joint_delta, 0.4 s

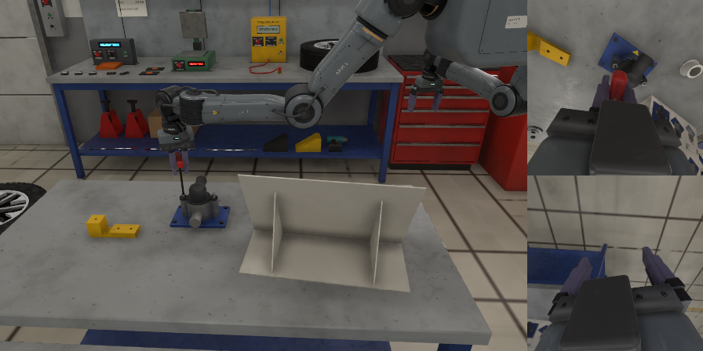R joints 15 -3 -8 91 -3 -100 11, 526 -170 1046, 9 1 -100, 0 -100 -1, 94. L joints 10 30 77 64 -30 -97 -42, 204 781 1032, 0 0 -100, 13 -99 0, 22. Torso joints 662. Base. Camera -866 709 1554, 87 -14 -47, -17 -98 -2

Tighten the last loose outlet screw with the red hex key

L507497503521512479518478
